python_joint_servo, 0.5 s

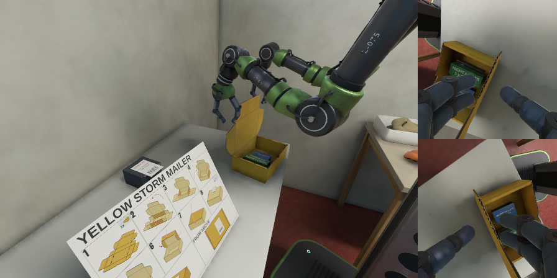R joints -12 21 91 -8 -87 -163, 586 -117 269, -24 3 -97, -96 11 24, 28, tips 0 -23 145, 12 22 147, -12 22 147. L joints -5 11 104 -13 -92 -153, 533 191 270, -22 -10 -97, 87 42 -24, 28, tips 0 23 146, 12 -21 146, -12 -22 146. Torso joints 811. Base. Camera 43 762 582, 64 -60 -48, -68 -73 0
right.servo_j([-0.212, 0.359, 1.585, -0.141, -1.510, -2.837])
right.gripper.move(0.028)
right.move_thumb(0.000, -0.023, 0.145)
right.move_index(0.012, 0.022, 0.147)
right.move_middle(-0.012, 0.022, 0.147)
left.servo_j([-0.083, 0.200, 1.813, -0.227, -1.610, -2.663])
left.gripper.move(0.028)
left.move_thumb(0.000, 0.023, 0.146)
left.move_index(0.012, -0.021, 0.146)
left.move_middle(-0.012, -0.022, 0.146)
torso.move(0.811)
base.move(0.000, 0.000, 0.000)

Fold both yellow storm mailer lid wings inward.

right.servo_j([-0.218, 0.331, 1.562, -0.144, -1.461, -2.824])
left.servo_j([-0.088, 0.169, 1.786, -0.229, -1.554, -2.645])
left.gripper.move(0.027)
left.move_thumb(0.000, 0.023, 0.145)
left.move_index(0.012, -0.022, 0.146)
